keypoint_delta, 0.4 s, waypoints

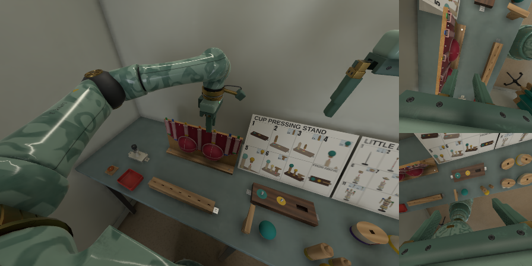R 310 138 199, 0 100 0, 93 0 -37, 110. L 43 318 394, 1 100 1, -38 1 -93, 33. Base. Head 22 42. Camera 637, 0 67 74, 100 0 0

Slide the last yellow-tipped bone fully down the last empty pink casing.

done
